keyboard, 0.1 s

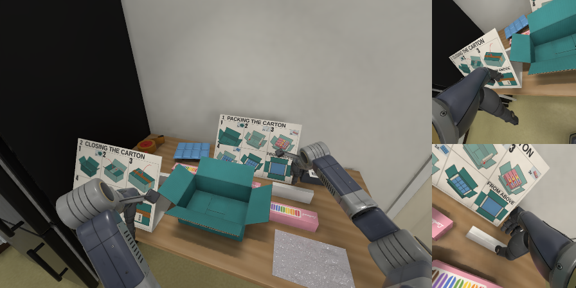R 333 554 583, 0 100 0, 31 0 95, 38, tips 15 20 124, 21 73 125, 4 73 125, -12 74 122, -28 76 109. L -235 473 330, 0 100 0, 20 0 -98, 96, tips 15 12 123, 21 -106 124, 4 -106 125, -13 -107 122, -28 -104 102. Base. Head -11 33. Camera 683, 0 55 84, 100 0 0

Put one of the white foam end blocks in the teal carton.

R> d1 f14
